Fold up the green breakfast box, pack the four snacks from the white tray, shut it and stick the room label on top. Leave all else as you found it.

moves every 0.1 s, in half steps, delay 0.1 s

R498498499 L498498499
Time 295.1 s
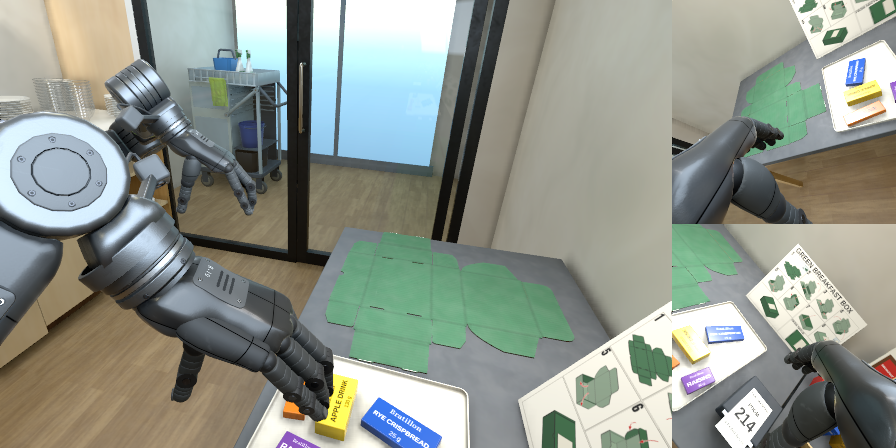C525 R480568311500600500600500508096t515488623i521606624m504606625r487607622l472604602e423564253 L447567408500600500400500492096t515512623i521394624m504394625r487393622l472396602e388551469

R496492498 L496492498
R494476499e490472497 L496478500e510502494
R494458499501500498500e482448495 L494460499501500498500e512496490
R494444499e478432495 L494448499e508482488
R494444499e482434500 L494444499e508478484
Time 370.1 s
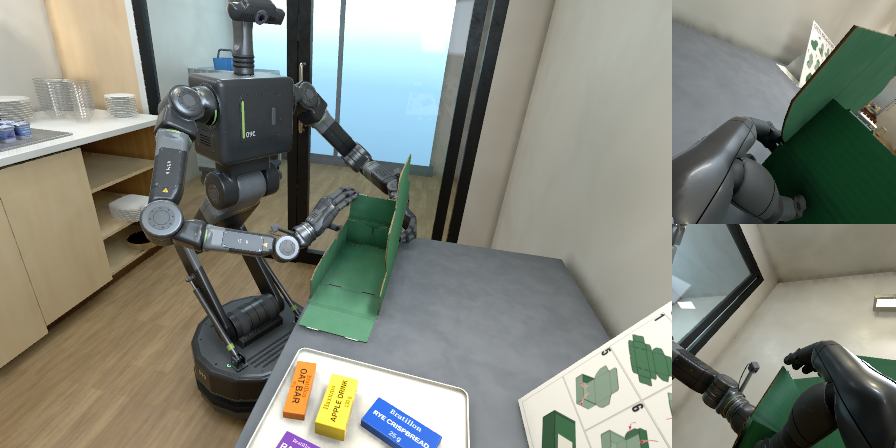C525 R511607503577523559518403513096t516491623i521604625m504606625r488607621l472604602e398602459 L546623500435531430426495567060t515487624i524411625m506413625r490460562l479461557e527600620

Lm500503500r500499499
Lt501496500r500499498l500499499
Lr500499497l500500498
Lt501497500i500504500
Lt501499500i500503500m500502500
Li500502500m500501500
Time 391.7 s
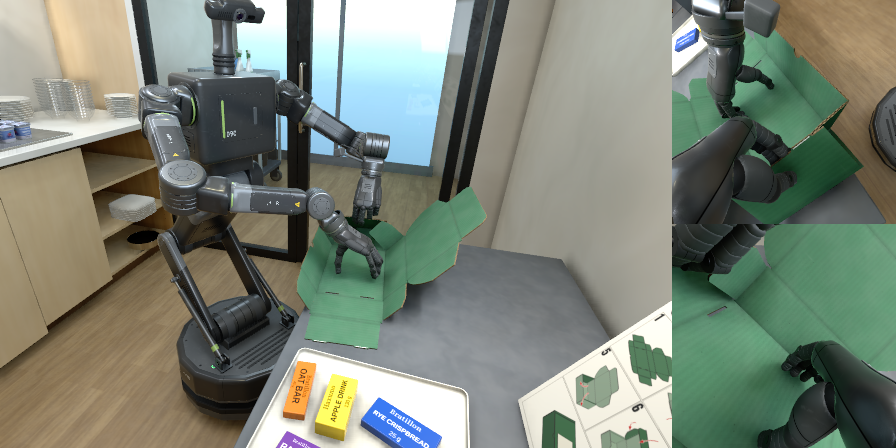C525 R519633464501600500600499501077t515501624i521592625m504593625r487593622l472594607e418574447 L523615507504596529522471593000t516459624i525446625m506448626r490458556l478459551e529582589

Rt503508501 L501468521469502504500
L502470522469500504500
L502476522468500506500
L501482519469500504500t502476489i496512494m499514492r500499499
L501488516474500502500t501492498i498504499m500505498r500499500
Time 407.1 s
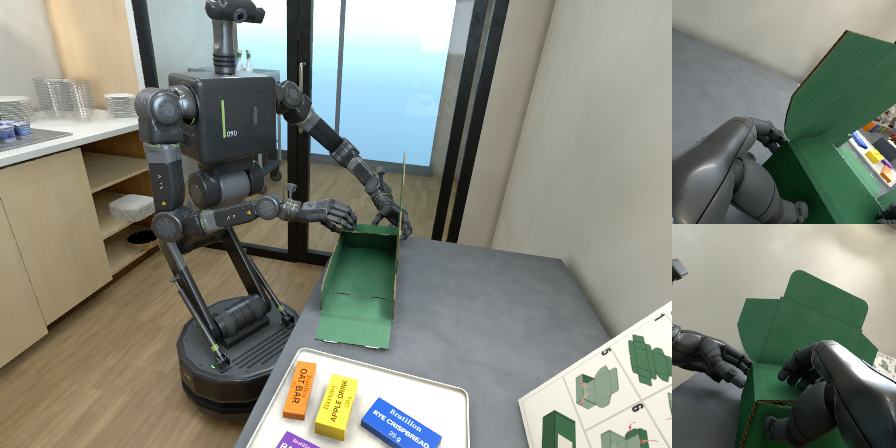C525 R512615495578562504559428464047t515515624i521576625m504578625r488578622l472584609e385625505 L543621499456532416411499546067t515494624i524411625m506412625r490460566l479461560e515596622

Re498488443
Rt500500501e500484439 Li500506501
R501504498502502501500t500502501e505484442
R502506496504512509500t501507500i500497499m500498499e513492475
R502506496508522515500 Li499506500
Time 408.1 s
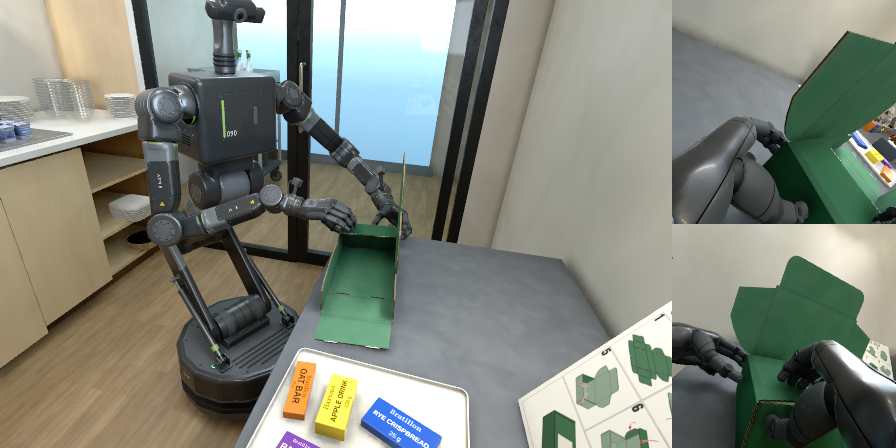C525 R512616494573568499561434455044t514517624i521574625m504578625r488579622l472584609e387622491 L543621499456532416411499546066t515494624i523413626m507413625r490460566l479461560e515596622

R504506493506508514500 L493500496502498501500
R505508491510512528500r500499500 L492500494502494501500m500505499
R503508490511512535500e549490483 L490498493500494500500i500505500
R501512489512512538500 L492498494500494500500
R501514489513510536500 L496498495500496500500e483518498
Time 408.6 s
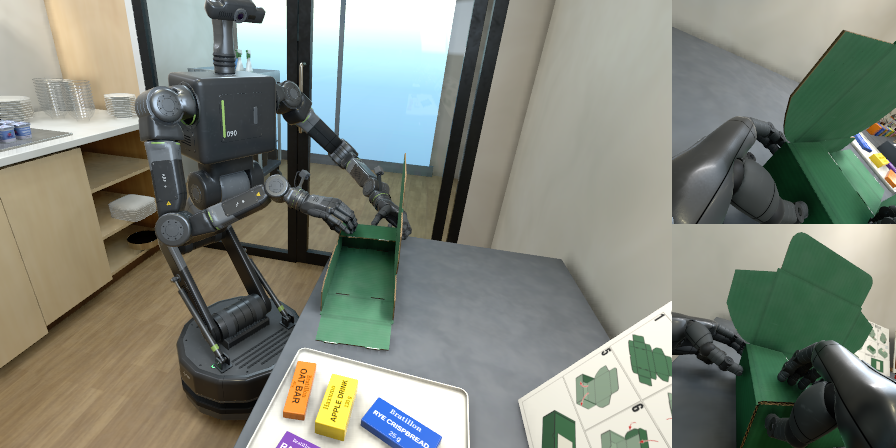C525 R512617493557582500569452446043t514518624i521574625m505579625r488580621l472584609e396620489 L543622498460533414409498542065t515494624i523413626m506414625r490460566l479461560e512599622

R498520490513504536500t502506500i500497500m499496500r499499500e547482479 L497496496500498500500m500503500e496504500
R497516489512488524500r500499500e521478455
R493518487509472514500e495476441 Li500503500
R491520486510464507500t500505499i500496499m500497500e481474436 Li501502500m500501500
R491518486510462507500t500505499m500497500
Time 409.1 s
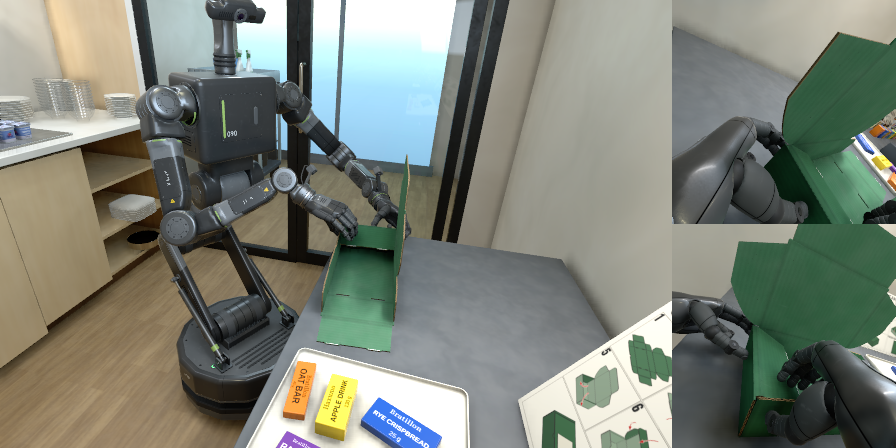C525 R511620492541590514583470453037t516522624i521574625m504575625r488579621l472584609e400614478 L543622498461533414409498541064t515494624i523415626m506415625r490460566l479461560e511600622

R493518487510460507500i500495499 L498498499i501501500m500499500
R494516490508460506500 L503498499i500500499
R494514495505470507500i500495500m500499500 Lm500498500
R495508497503484506500t499502500 Li500499500m500498500
R497502501t499504500i500496500m500498500r500499500 Li500500501m500498500
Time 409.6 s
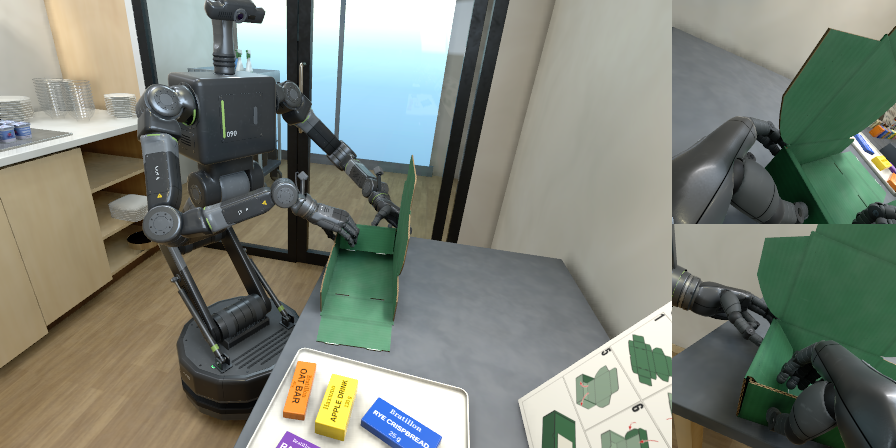C525 R510624490530591529594476476031t516525623i521571625m504572625r488579621l472584609e398607465 L543622498461532414409498541066t515495624i524414625m506414625r490460566l479461560e512599622

Rt500506499i500495499 Li500500501
R498498499t500507499i500494499m500497500l500499500 Li499500500
R498500499500496500500t500508498i500494499m500497500r500499500
R498502499502488505500t500509498i500494499 L501498498
R498506504501482512500t500510497i500495499m500497499r500498500l500499500
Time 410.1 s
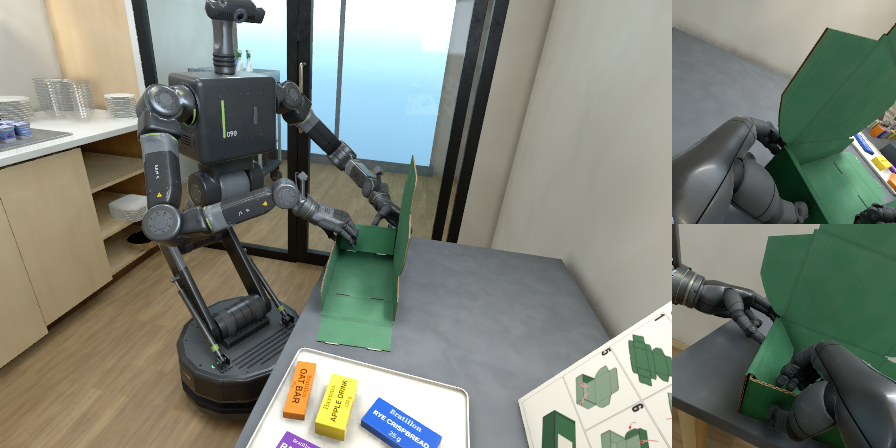C525 R509624491527591530596478480022t517530623i521565624m504568625r488577621l473583609e399606464 L543621498461532414409498541066t515494624i523413625m506413625r490460566l479461560e512599622

R501506507499480520500t500510498i500495499m500497499 Li500500501
R500502509495476522500
R497494510493474517500t500508498i500496499m500498500r500498500l500499500
R494492508494476511500t500508498i500496500 Li500502500
R495492506t500510497i500495499m500496500r500498500l500499500
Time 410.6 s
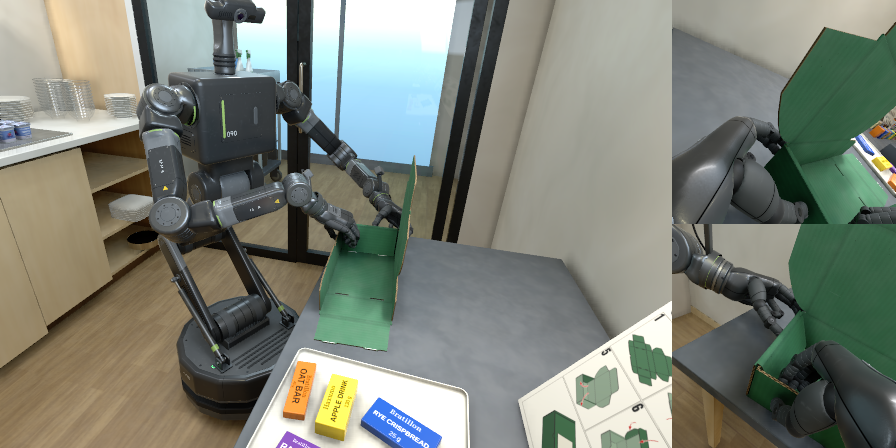C525 R509625492508595531600492498010t516537622i521560623m504565624r488575621l473582609e406600460 L544621498461532414409498541068t514494624i523411626m506412625r490460566l479461560e512599622

Rt500506498i500497500m500497500r500498500 Lt501499500
Ri500498500l500499500 Li501502499
Rt501508497i500497499m500498499r500498500
Rt501511496i500496499m500498499r500497500l500499500 Li500503499
R500496500500500500500t501513495i500495498m500497499l500498500
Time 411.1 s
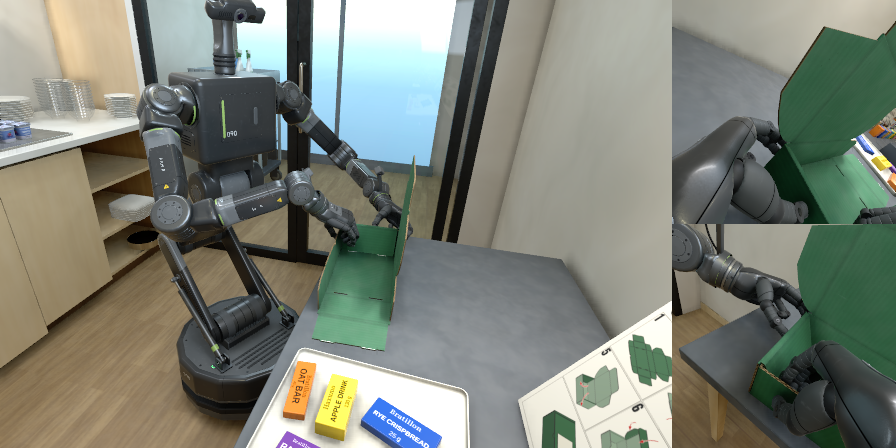C525 R508624493506595530600493502003t516540621i520555623m504561623r488572621l473580609e407598459 L544622498460533414409498541067t515494624i524411625m506412625r490460566l479461560e513599622

Rt501515494i500494498m500497499r500497499
Rt501516493i500492497m501496499r500497499l500498500 Lt501500500
R497498501t501517493i500491497 Li500502501
Rt502517492i499490497m500497500l500498500 L501500507t501507500i500496501m500494500
Rt502518492i499488496r500499500 L505500521t501509500i500495501
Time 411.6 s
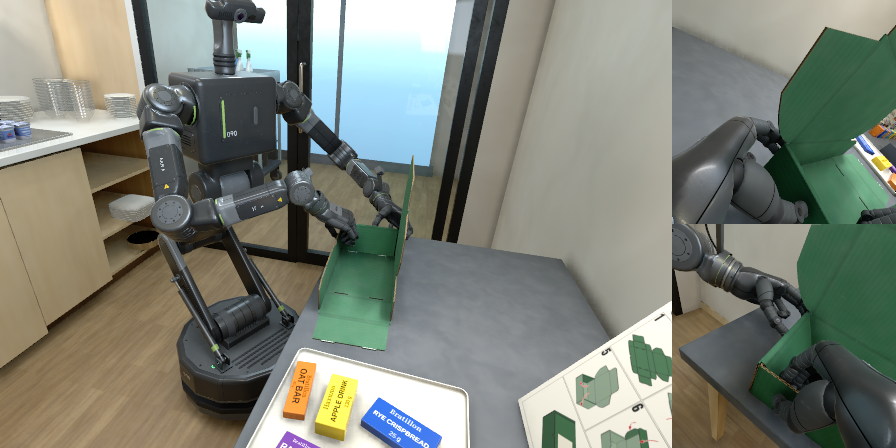C525 R508624493506595530600494502000t517542621i521556624m505555622r488568620l473578609e407598459 L544622498460532414409498541070t515495624i524410625m506411625r490460566l479461560e513598622

Rt502519491i499486495m500497500r500498500l500498500 L511498531t500507500i500495500m500495500
Rt502520490i500485494m500497499l500498500 L512496533t500502500
Rt501516493i500487495m500498499 L513496532e523458525
R498498499t501512495i500490496m500499500 L511500544e497484532
Rt501516494i499489496m500498500l500499500 L511498566
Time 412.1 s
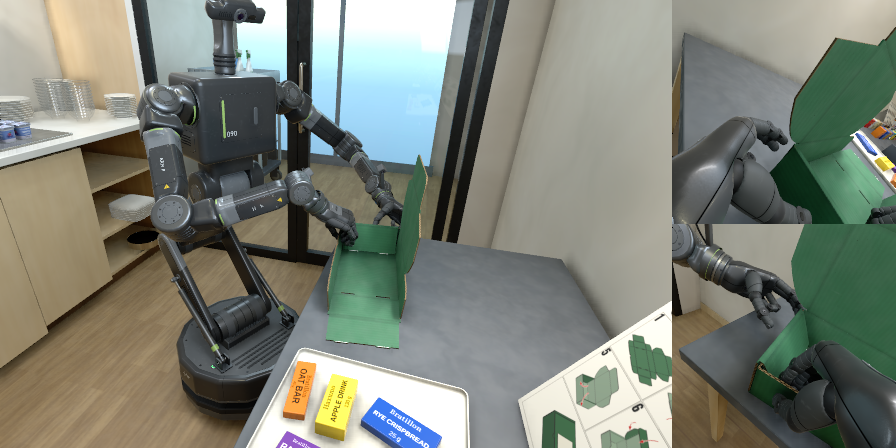C525 R508624493506595530600493502000t516542622i521555624m504555623r488566620l473575609e407598459 L547622506461532414409498541081t516502624i524406625m506406625r490460566l479461560e517590627

Rt502520490i499486494m500497499r500499500l500498500 L508496585
Rt501515493i500490496m500499499 L507496594
Rt501513494 L505496577
Rl500499500 L501498541
Rt501516493i499488496m500498500
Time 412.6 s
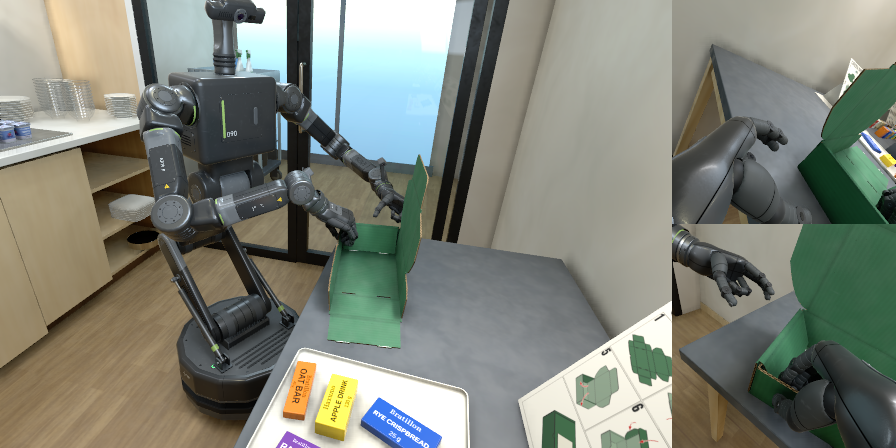C525 R508624493506595530600493502000t516542622i521555624m504555623r488565620l473573609e407598459 L550622526461533414409498541081t516501624i524406625m506406625r490460566l479461560e504594642

Rt501519491i499487495m500497499r500499500l500499500
Rt502522489i499485493m500496498l500498500 L499498497
Rt501516493i499489495m500498499
Rt501514494
Lt499500500i499499500m500499500
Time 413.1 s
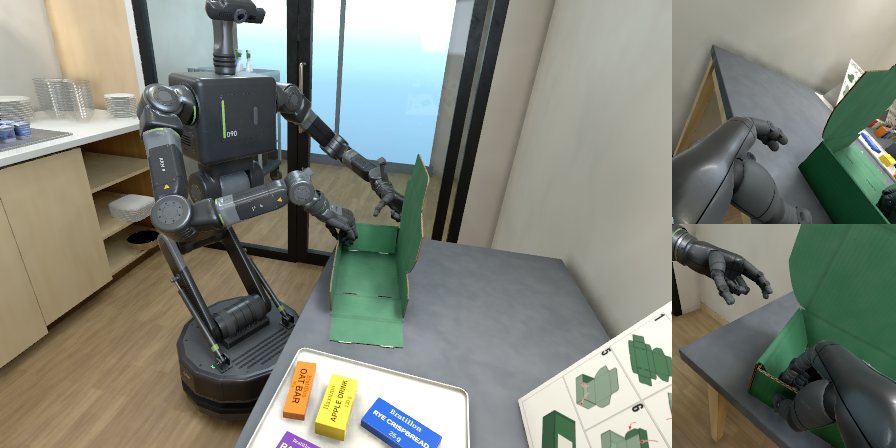C525 R508624493506595530600493502000t516542622i520555624m504555623r488564620l473571609e407598459 L550622526461533414409498541081t516501624i524406625m506406625r490460566l479461560e504594641

Rt501515493i500490496l500499500 Lt499504500i499495500m499496500r500504509l500500502
Rt501516493i500488496m501497499 Lt500508499i498491499m498492500r498490538l501500523
Lt500509499i498491499m498490500r496458553l497479545
Lt500507499m499492500r497440542l491446541
Lm499496500r499453516l492442518
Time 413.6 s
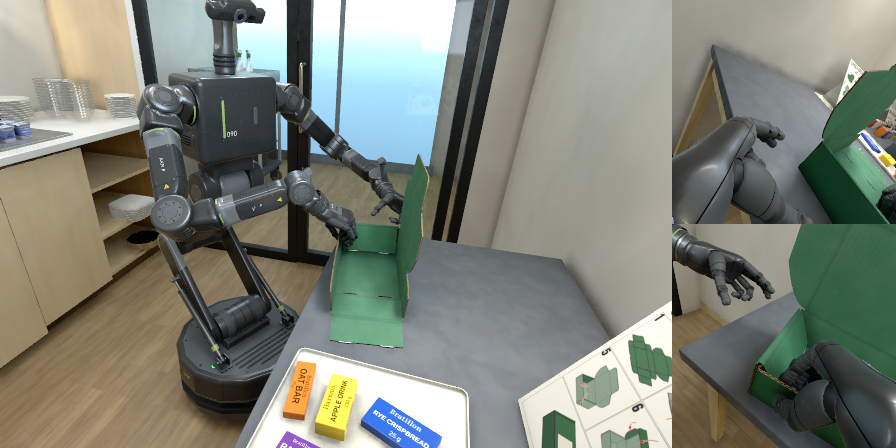C525 R508624493506595530600493502000t516542622i520555625m505554623r488564620l473570609e407598459 L550622526461532414409498541096t515511623i522395624m505396625r487436617l478452599e504594641

Lr501471500l497458496
Lr501486498l501484494
Rt501515494i500489496 L496496500501500498500t500493502i500502501m500502500r500499499l501509503
L484490501504506488500t500488501i500507501m500508500r500510499l500506503
L471484503507514474500t500485501i500511501m500512500r500511499l500503502
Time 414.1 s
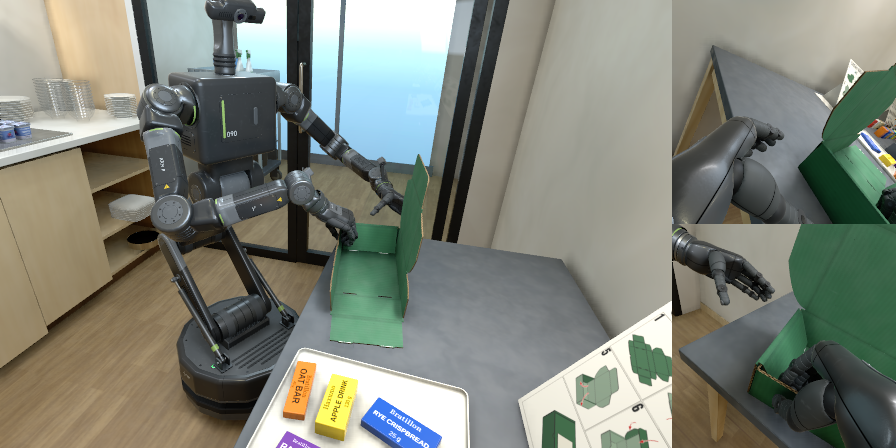C525 R508624493506595530600493502000t516541622i521555625m505554623r488564620l473570609e407598459 L549621526461534415409500542093t515506625i521398625m504397625r487401622l472407607e504593642

Rt501518492i499488494l499499500 L463478506509520466500t500489500i500513500m500512500r500511500l500504502
Rt501521490i499486494m500497499r500499500 L461478505509520466500t500495500i500511500m500512500r500506500l500507502
Rt502524488i499484493m500496498l500499500 L461476505510520467500t500495500i500504500m500505500r500505500l500504501
Rt501517492i500487495m500497499l500498500 L461478505510520467500i500504500m500505500r500504500l500502500
Rt501514494i500489495m500498499 L461476505510522467500t500494500m500501500
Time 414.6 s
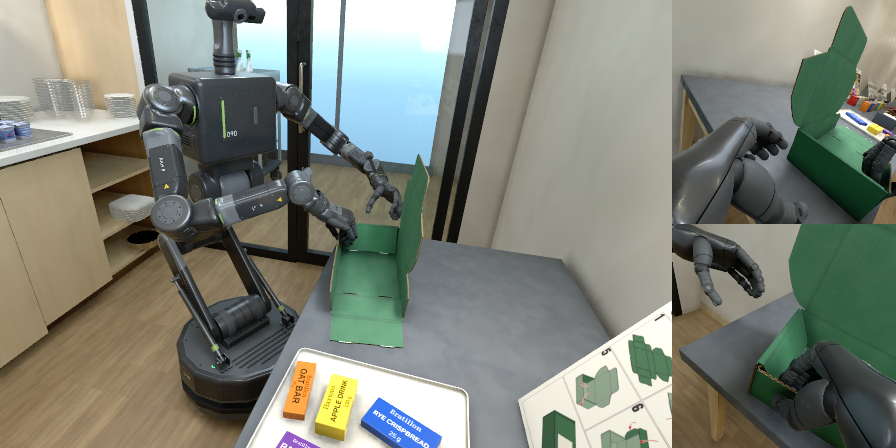C525 R508624493506595530600493502000t516542622i520555625m504554623r488563620l473569609e407598459 L541617528459551424420520556067t515494625i521412626m504412625r488412621l472411609e505590646

L460478504509522466500t500499500i500501500m500501500r500501500
Rt501518492i499487494m500497499l500499500 L460478504509520466500t500495500i500503500m500502500
Rt501521490i499485494m500496498r500499500l500498500 L458478503509520466500t500501500i500501500
Rt502523488i499484493 L460478504510520467500m500501500
Rl500498500 L460478504510520467500
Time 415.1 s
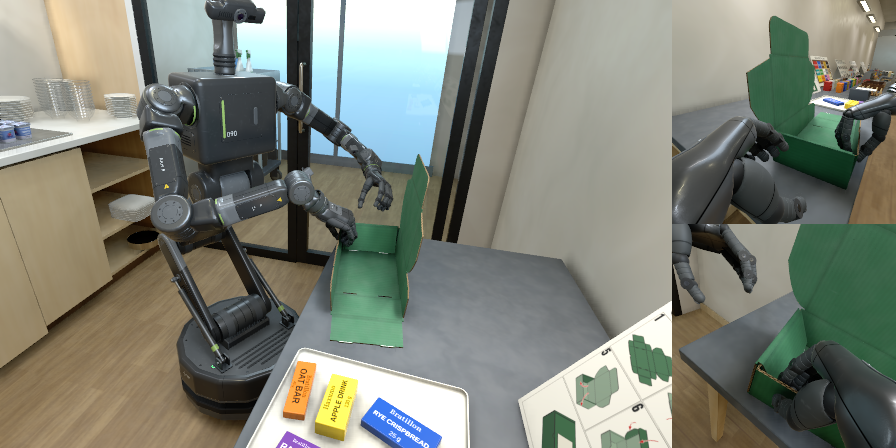C525 R508624493506595530600493502000t516542622i521555625m504554623r488562620l472567609e407598459 L531613530465569436440536572060t515490625i521415625m504415625r488414621l472412609e507582650

Rt502524488i498483492m500495498r500499500 L460478504510520467500
Rt501524488l500498500 L461478502509520466500
L478482482509520471500
L501486460508518472500
L513488444508516472500
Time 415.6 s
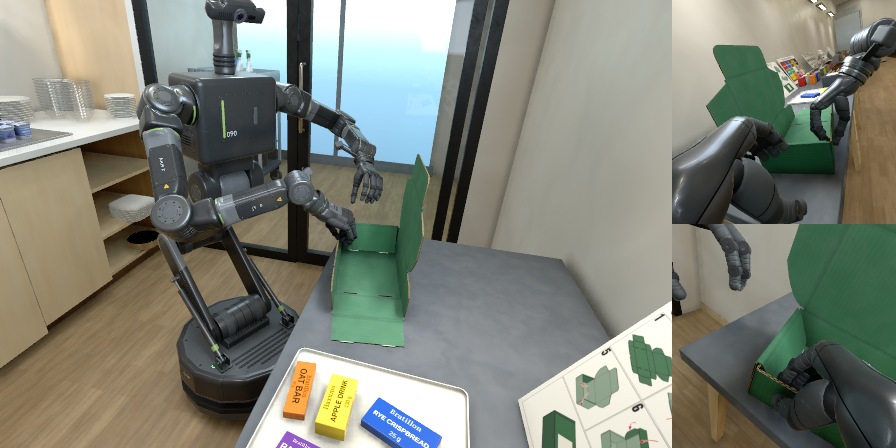C525 R508624493506595530600493501000t517542622i522555625m504554624r488561620l473564609e407598459 L524608528478583448468544584061t515491625i521415625m504415625r488414621l472412609e512576649

Rr500499500l500498500 L515488445508516472500
L515488445508516472500
L515488445508516472500
L515488445508516472500
Rr500499500l500499500 L515490445509516473500
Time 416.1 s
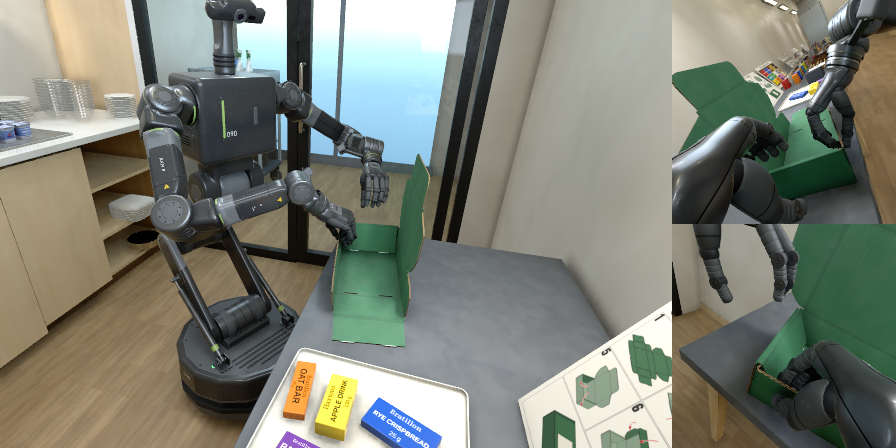C525 R508624493506595530600493502000t517542622i522555625m504554624r488560620l473562609e407598459 L529606514492590456492543590061t515491625i521415625m504415625r488414621l472412609e518586632

L511502440516512479500
L508518437523508487500
L506532433528504494500
L506538433530500498500
L503540452528500499500
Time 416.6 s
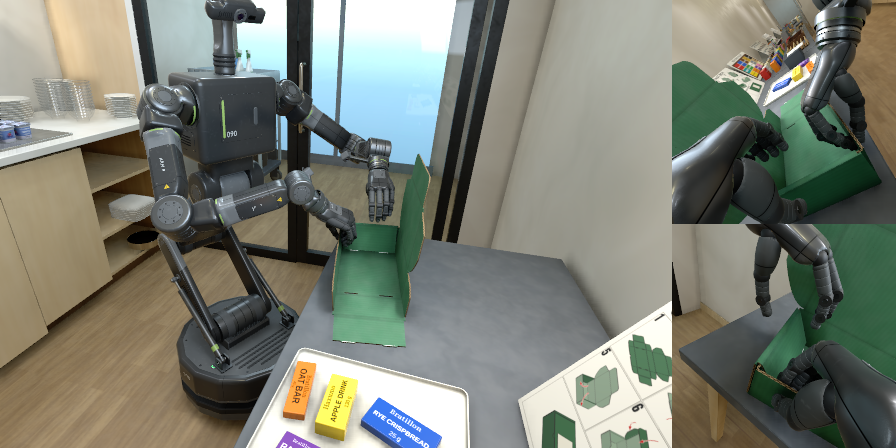C525 R508624493506595530600493502000t517542622i522555625m504554624r488560620l473561609e407598459 L532612498499597476502524597061t515491625i521415625m504415625r488414621l472412609e524590608

L499540475523500499500
Rt501522490i498484493l500499500 L498538490519500499500
Rt501522489i498483492r500499500 L497538492516498499500t500498500i500502500m500502500r500502500l500503500
Rt500519491i497485493 L497532494518498500500t500497500m500501500r500503500
Rt500523489i495483492l500499500 L497524501519500499500t501489500i500505500m500503500r500506500l500505500
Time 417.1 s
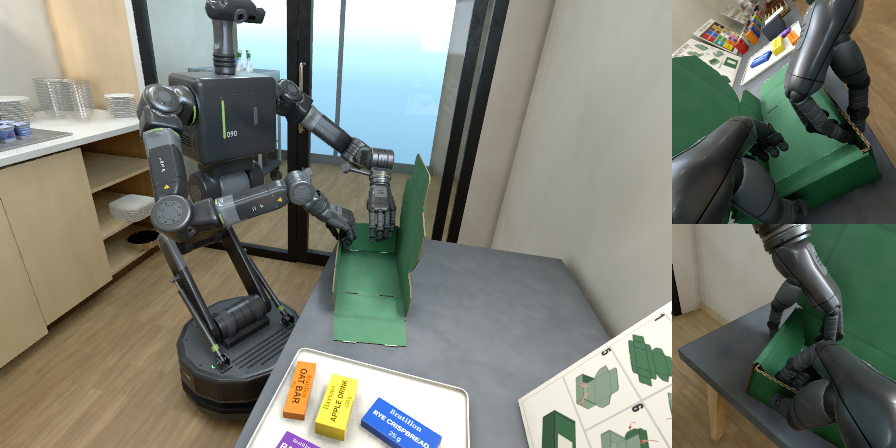C525 R508624492506595530600493501000t518541623i525554625m504553623r488559620l473561609e407598459 L532623495500600495502505600060t515492624i521416625m504416625r488416621l472415609e525590597

Rt499525488i495482492r500499500 L498514504512500499500t501479498i499509499m500505499
Rt501521490i498484493l500499500 L499512506t502476496i499511499m500506499
Rt501518492i500486494m501497498 L497512505500500500500t502476495i500510499m500505499
Rt503522490i503485494m501496498l500499500 L496510507t502489498i500504500m500502500
Rt503524488i501483492r500499500 L496510507t502488497i500511498m500509499r500503500l500503500
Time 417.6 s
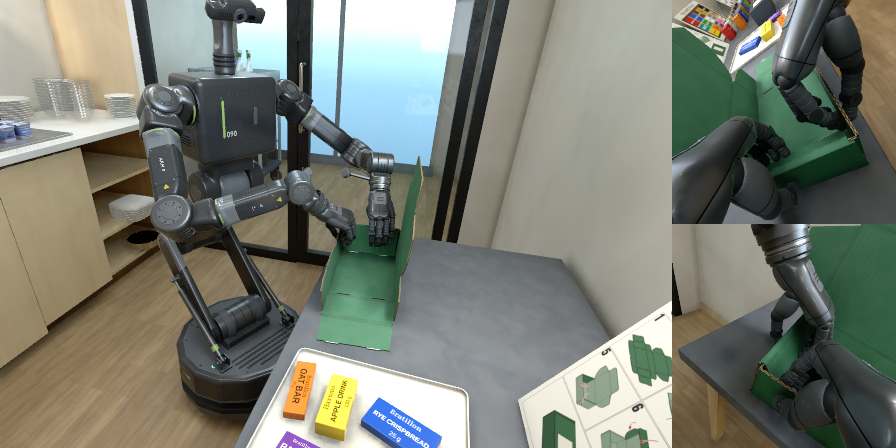C525 R508624492506595530600493501000t516542623i521555625m505553623r488558620l473559609e407598459 L532626496500600500502500600031t515470622i521426625m504422624r488420621l472418609e525590596

Ri499482492l500499500 L496510507t502488497i500513498m500509499r500509500l500508500
Rt502525487i499481491m500495498l500499500 L496510507t502485496i500514497m500509499r500510500l500509500
Rr500499500 L497508505t502485495
L496510507
L497510510t503481493i500512497m500507499r500504499l500504500
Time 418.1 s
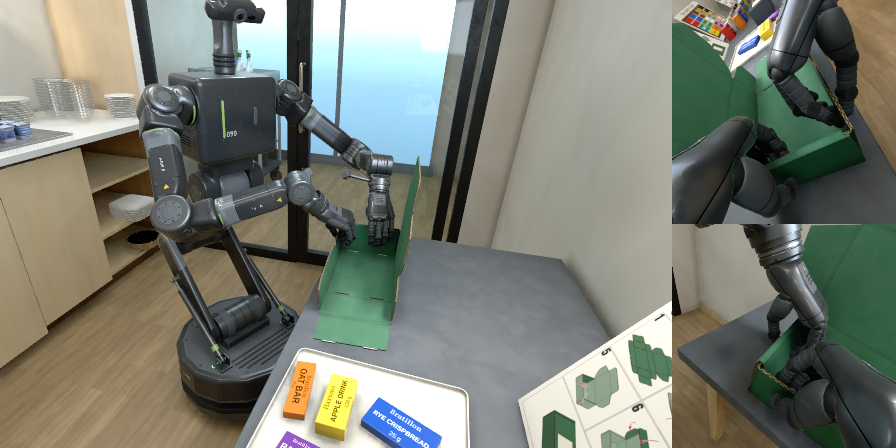C525 R508624492506595530600493501000t519541623i525554625m505552623r488557620l473558609e407598459 L532627497500600499502501600020t515467621i521433624m504430624r488428622l472428609e524591597

Rt499526487i494480491m500498499r500499500l500499500 L497510510500500500500t503480493i500513497l500505500
L499510511497500501500t503479492i499514496m500508498
L498510512495500502500i499515496m500509498l501502500
L497508514493498501500t503478492r500504499l501502500
Ri500481491m500496498r500499500l500499500 L497506514493498501500t502479492i500516495
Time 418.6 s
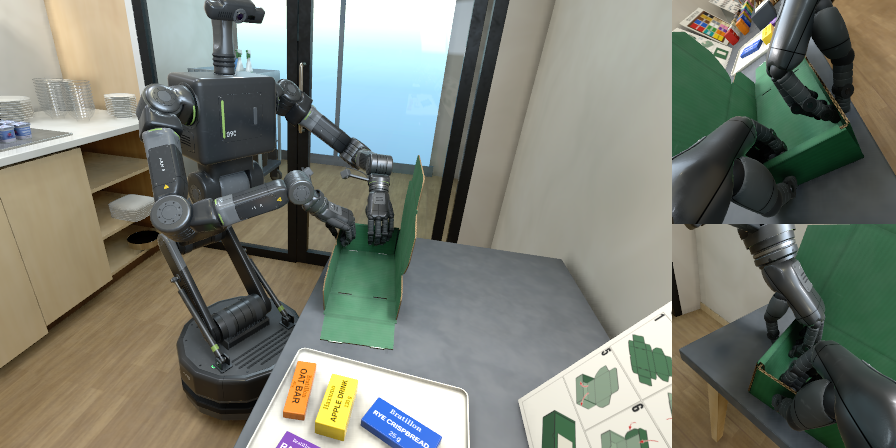C525 R508624493506595530600493502000t516542623i520554625m505553623r488556620l473557609e407598459 L532627499500600495503505600018t515465621i520433625m504431625r487429622l472430609e524591600

L498506512493500501500
L497508510493500501500i500518495m501510497
L496508507491500500500
L495508504491500500500
L495506504491500500500
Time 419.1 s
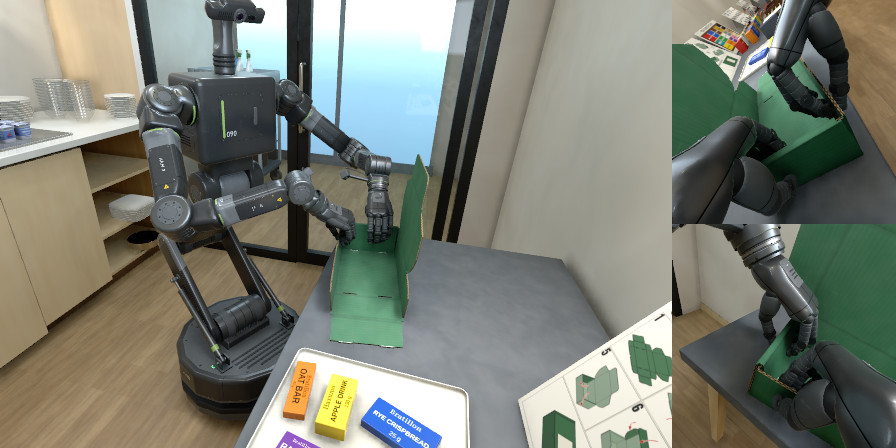C525 R508624493506595530600493502000t516542623i520554625m505553624r488555620l473556609e407598459 L532627500500599487502513599017t516464621i521433625m504431625r487430621l472431609e522592606

L495504504491500500500t500481493i499518494
L497502505491500500500
L496502503493500501500
hold
hold
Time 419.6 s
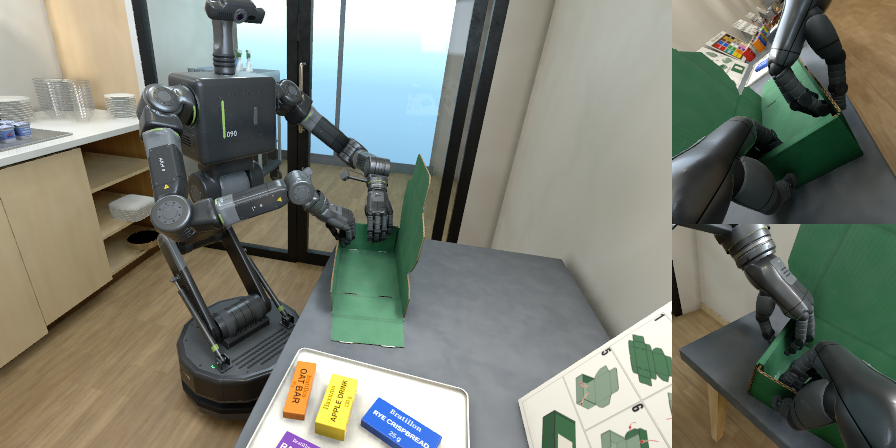C525 R508624493506595530600493502000t516542623i520554625m505553624r488555620l473556609e407598459 L532627501500598481502519598013t516462621i521435625m504433625r487431621l472431609e521593609

Lt499484494r501502500l500502500
hold
L497500501
L497498501t499482493i500517494m500509497r500502500l500503499
L497496501497500501500
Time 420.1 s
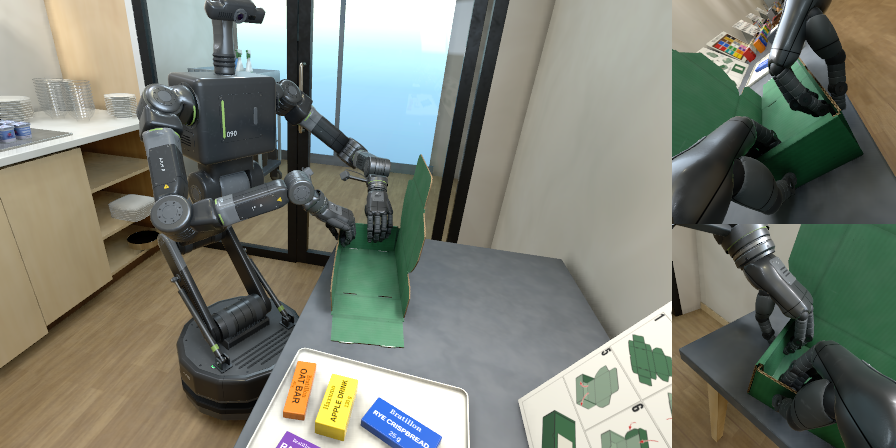C525 R508624493506595530600493502000t516542623i520554625m505553624r488555620l473556609e407598459 L532627501500598481502519598011t516462621i521437625m504435625r488433621l472432609e521593609

hold
L497494501496500500500t499482493m501508497r500503499l501502500
hold
hold
L496496498t499483494i499514495m500506498l501502500
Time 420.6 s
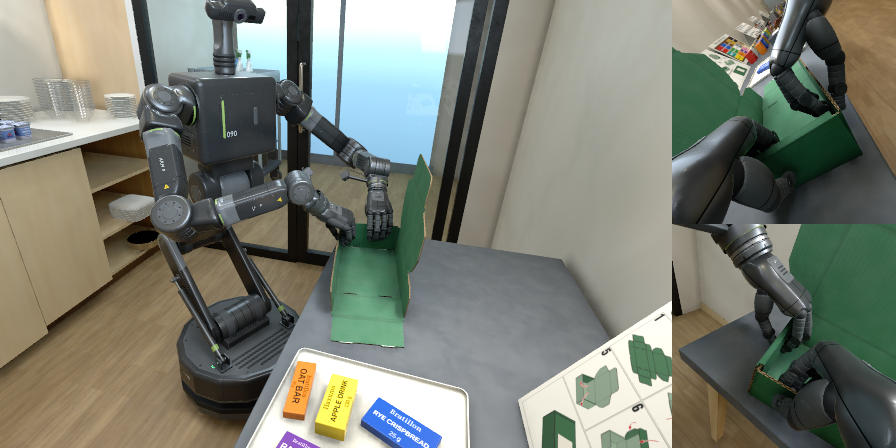C525 R508624492506595530600493502000t516542623i520554625m505553624r488555620l473556609e407598459 L532627501500598479502521598004t515459621i522441624m505439624r488436620l472433609e521593610

Lt500483493r500501500
Lt500482493m500506498
Lt500481492i499514494m500507497l501502499
Lr500501500
hold
R485500508500502500500 L485496503500502500500
R457500523500510500500 L460496513500510500500
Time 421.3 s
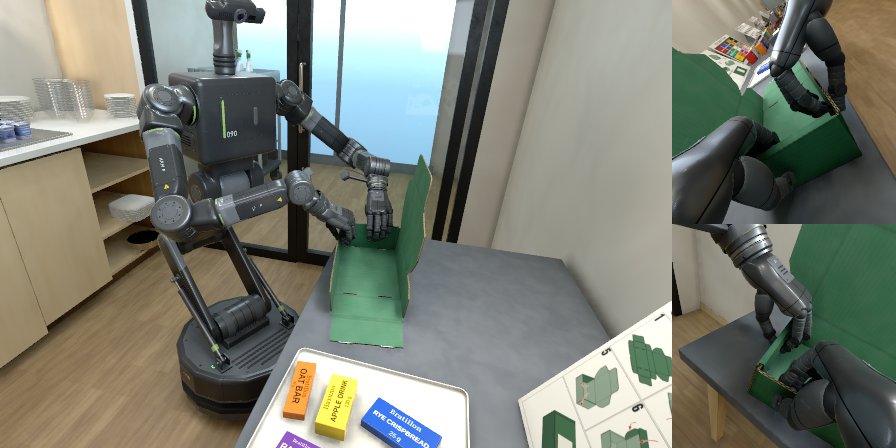C525 R508624492506595530600493501000t516542623i520554625m505553624r488555620l473556609e406599459 L532627501499598479502521598004t515460622i522442624m504439624r488436621l473434609e521593611

R431500537500516500500 L435498520500516500500
R422500543500518500500 L427498523501518498500
R435500534502516501500t501514494i500489495m500498499 L439498518498516499500t500489496i499508497m500504499r500501500l500501500
R466500518t500501500i500499500m500499500 L466498509t500499500i500501500m500501500r500501500l500501500
R490498506t500499500i500501500m500501500r500501500l500501500 Lt500501500i500499500m500499500r500499500l500499500
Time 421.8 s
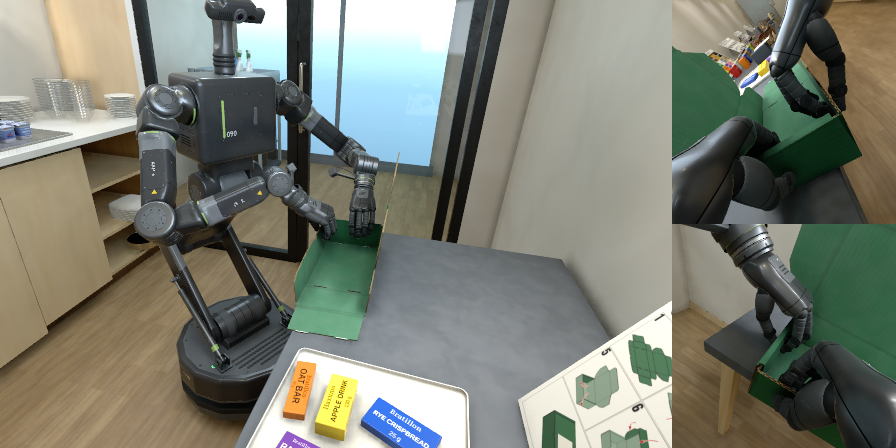C525 R494624500510595529599493489000t516541623i520554625m505554624r488555620l473556609e395604461 L519627505497598479514521597004t515460622i521442624m504439624r488436621l473434609e520593615

Rt500499500i500502500m500502500r500502500l500502500 Lt500501500i500498500m500498500r500498500l500498500
Rt500499499i500502500m500503500r500503500l500503500 Lt500501500i500498500m500498500r500497500l500497500
Rt500498500i500503500m500503500r500503500l500503500 Li500498500m500498500
Rt500491500i500508500m500508501r500508501l500508500 Lt500501500r500500499l501500500
Rt500491501l500508500 Lm500500499r500502500l500502500
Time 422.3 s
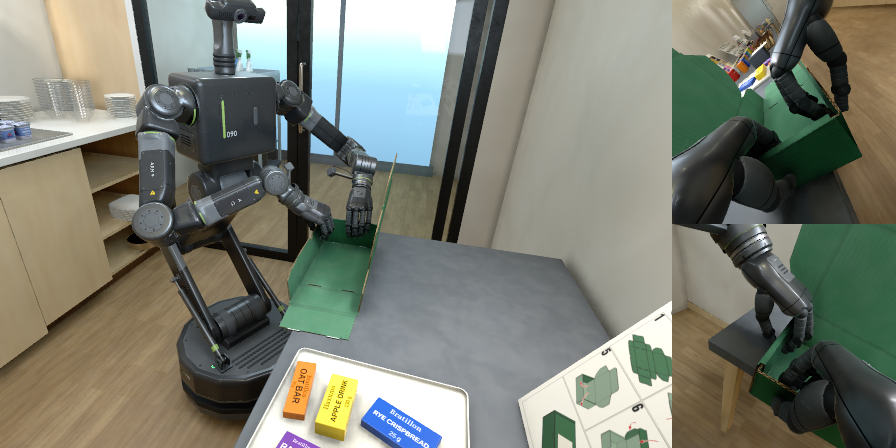C525 R493624501510595530599494488005t515537623i520558625m505557624r488558620l473560609e394604461 L517627506497598479515521597010t514463622i522438625m504436625r488434621l473431609e520593616

Ri501506500m500506501r499506501
Rt500497501l499503500 Lr500502500
R498478499 L498486499507500499500i500501500r500501500
R498436499 L497460496517502498500
R497414489497496496500t500505500i500495500m499496500r500495500l500495500 L497436492525502495500
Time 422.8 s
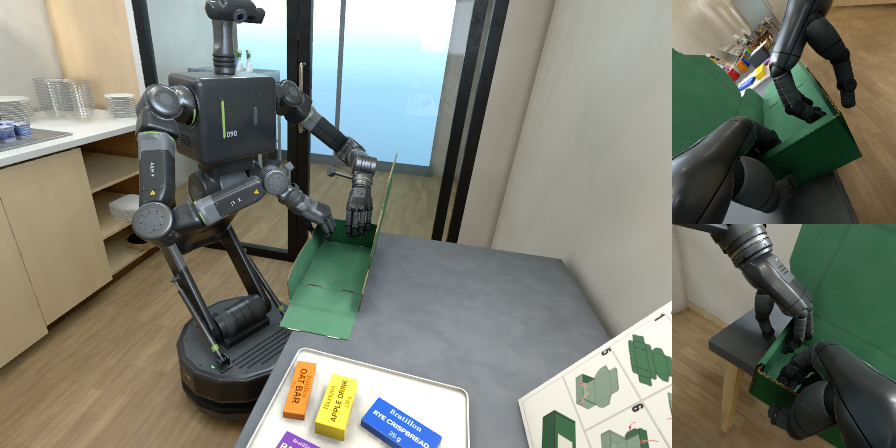C525 R493621501510595530599494488021t515529624i521565625m505565625r487566621l472568609e396603460 L517625506497598482515518597011t514464622i522438625m504437624r488436621l473433609e521592613

R491430466492488489500 L497430492530502495500
R483458442490480481500t500505500i500495500m500496500r500495500l500495500 L493438496530504495500t501503502i499501501m500502502r500503501l500504500
R479474428489474478500t500504500i500495500m500495500r500495500l500495500 L485454508530506495500
R476480424488472476500t500504500i500495500r500495500l500495500 L483472516524506497500t501504501i500499500m500500501
R478482425488472476500t500504500i500495500m500495500r500495500l500495500 L489486512513504498500t500496499i500503499m500500499
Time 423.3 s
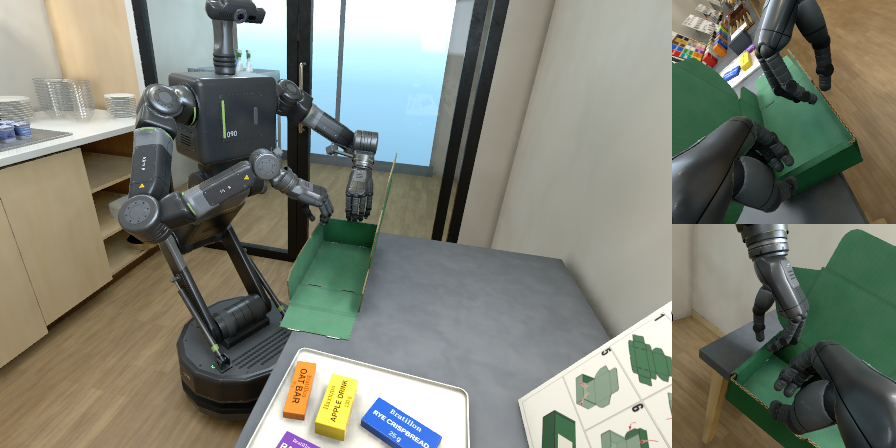C525 R491608490517595525598482502010t515535624i521559625m504559625r487559622l472561609e390596452 L516612506501600505519495598013t515466624i521439626m504438625r488438622l473436609e528585601

R477482427488472476500t500504500i500495500m500495500r500495500l500495500 Lt500499500i500501500m500501500
R478482425488472476500t500504500i500495500m500495500r500495500l500495500
R479482424486472475500t500504500i500496500m500496500 Lt500502501
R480482422486472475500t500503499i500497499m500499500 Lm500501500
R482486439488476480500t501513496i499492497m500497499
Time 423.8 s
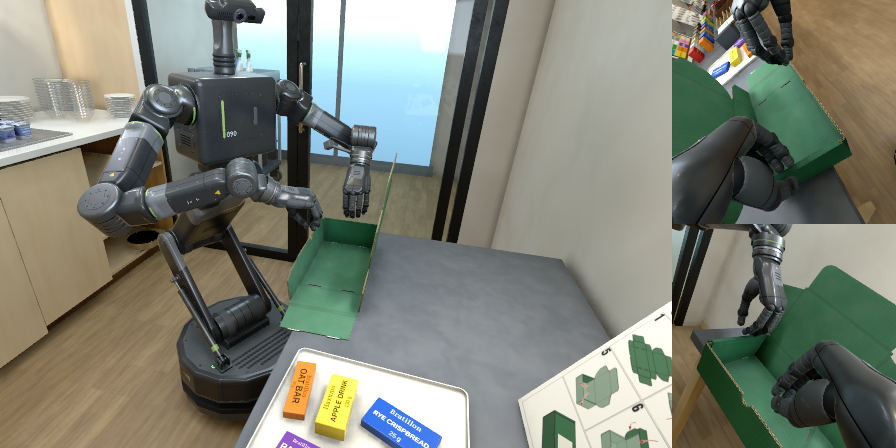C525 R485603468533592519587462531000t515540625i521552626m504551625r487551622l472553609e373587445 L515610508502599510520490597012t515466624i521440625m504439625r488439622l473437609e529584599

R490492468t502524490i499486494m501494497
R497496494497496496500t502518493i499489496m501495498
Rt501507497i499493497m500498499
Rt500500499i499497499m499500500
hold
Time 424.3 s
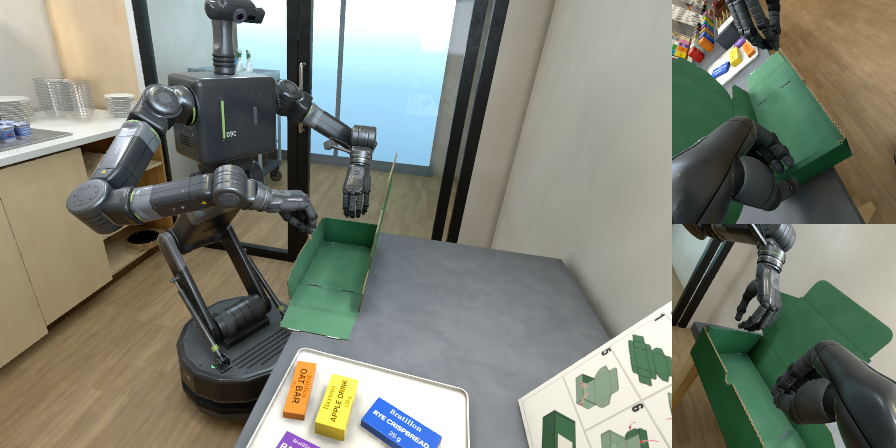C525 R484602462538591518581458540000t515544624i521552626m504550625r487551622l472553609e372586445 L515610508502599510520490597012t515467625i521440625m504440625r488439622l473437609e529584599

hold
Rm501499500
R500500504
hold
hold
hold
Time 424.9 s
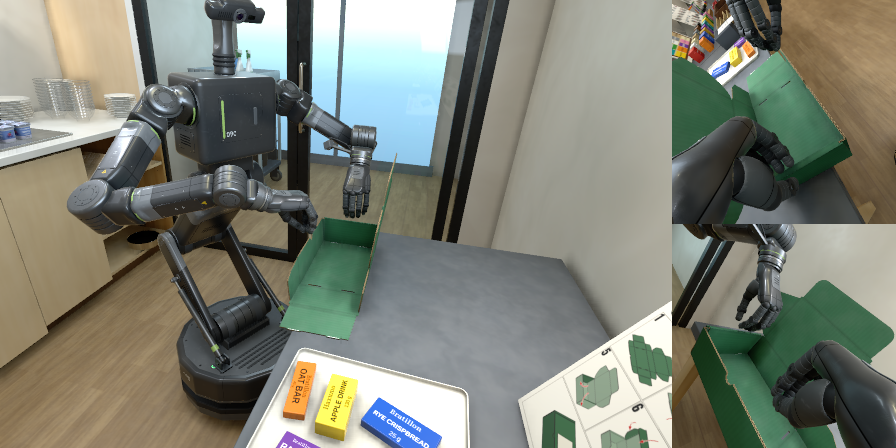C525 R484602462538591518581458540000t515542623i522552626m504550625r487551622l472553609e372586445 L515610508502599510520490597012t515467625i521440625m504440625r488439622l473437609e529584599

L499506502
L499514502
L498520504
L499522506
L500522509
L502526514
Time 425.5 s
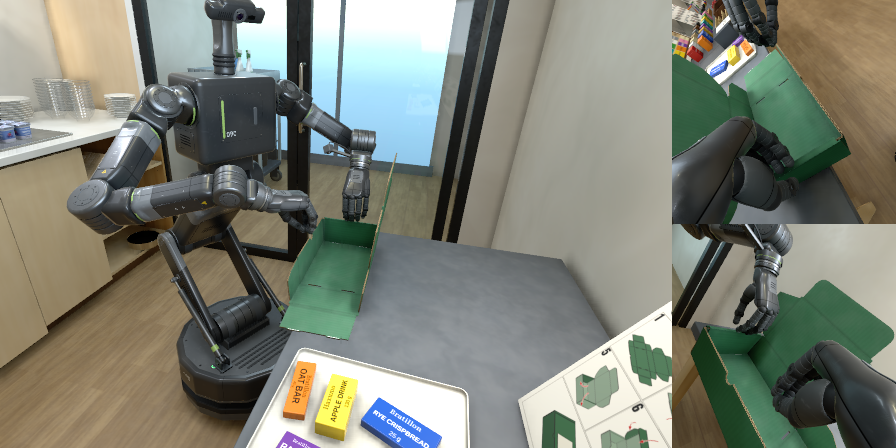C525 R484602462538591518581458540000t515542623i522552626m504550625r487551622l472553609e372586445 L515614508502600509520491598010t515467625i521441625m504441624r488439622l473437609e528585601

L502528514i500497501m500497501
R502498501
Li501493503m500493503
R503498499 Li501491503m500492504
Li501490504m500491505
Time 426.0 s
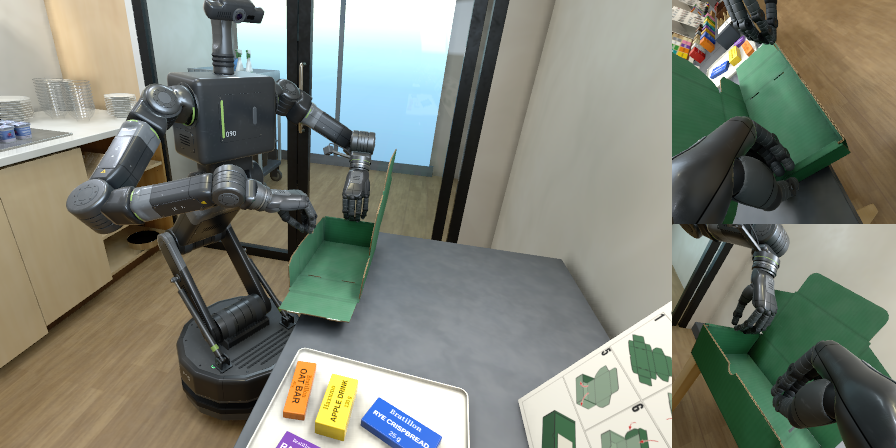C525 R483602463538591518581458540000t515542623i522552626m504550625r487551622l472553609e372586445 L515615509502600508520492598007t515467625i521446623m504445623r488439622l473437609e527585602

Li501489504m499490505
Li501488504m499489505
Li501488503
L500516504i501488503m499490505
L500502500
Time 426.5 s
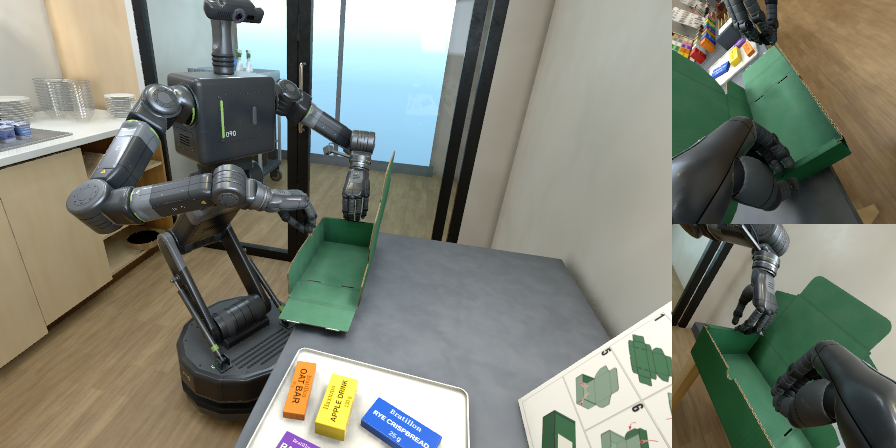C525 R483602462538591518581458540000t515542623i522552626m504550625r487551622l472553609e372586445 L515614508503600508520492598012t515467625i521440625m504439624r488439622l473437609e528585602

L500486496
L500470496i500502500
L493464478497496501500t500504500i499503498m500494500r499495500l500496500
L485474443490488502500t500510500i499497498m500495498r500491500l500490500
L478488412486484502500t500515500i500490499m501492498r500490500l500488501
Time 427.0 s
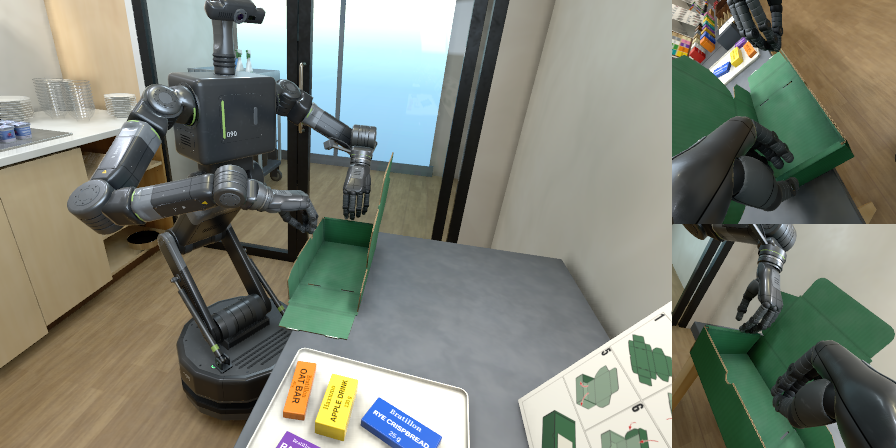C525 R484602462538591518581458540000t515542623i522552626m504550625r487551622l472553609e372586445 L515609505502600508518492598021t515469625i521435626m504431628r488436622l473434609e528584595

L476492399484482501500t500517500i500485500m500488498r500488500l500483500
L480494417486484502500t500515500i500486500m500488499r500485500l500486500
Rt501504500i499496499 L489496456m500492499r500488500
Lr500493500
Ll500499500
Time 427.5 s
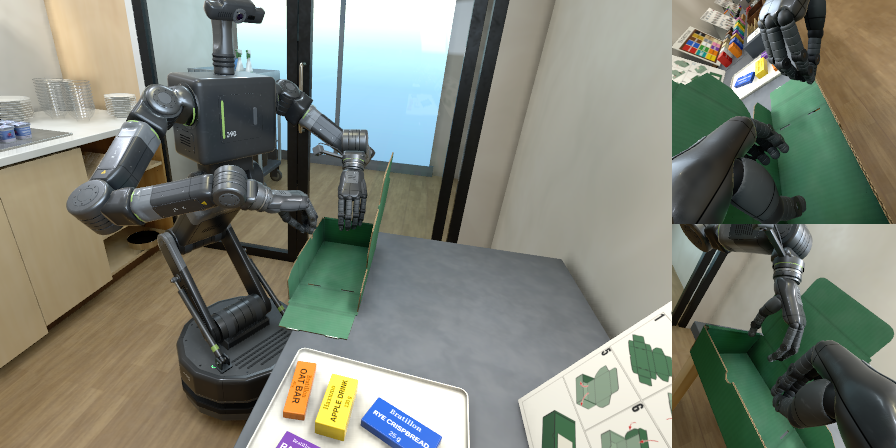C525 R484602462538591519581458540000t515542624i521552626m504550625r487551622l472553609e372586445 L510608486500600499507501600059t515490625i521416626m504416625r488417622l472414609e525587582

Rt500503499i500497499 L498498504
Rt500502499i500498499
hold
hold
hold
